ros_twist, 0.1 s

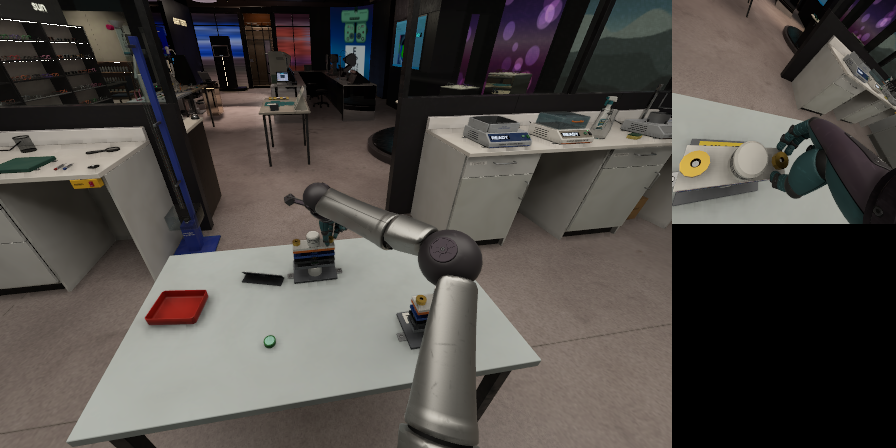R 725 -36 152, 0 0 -100, 81 -59 0, 32, tips 15 23 124, 24 70 126, 6 71 125, -10 40 66, -22 39 60. Base. Camera 29 130 672, 81 -22 -54, -26 -97 0

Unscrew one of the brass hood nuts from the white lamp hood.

twist: {linear: {x: -0.001, y: -0.005, z: 0.001}, angular: {x: -0.05, y: -0.03, z: -0.48}}
gripper: {position: 0.029}
thumb: {thumb_x: 0.000, thumb_y: 0.024, thumb_z: 0.000}
index: {index_x: 0.000, index_y: -0.032, index_z: -0.001}
middle: {middle_x: 0.000, middle_y: -0.029, middle_z: 0.000}
ring: {ring_x: 0.000, ring_y: 0.000, ring_z: 0.000}
little: {little_x: 0.000, little_y: 0.000, little_z: 0.000}
cmd_vel: {linear: {x: 0.000, y: 0.000}, angular: {z: 0.00}}
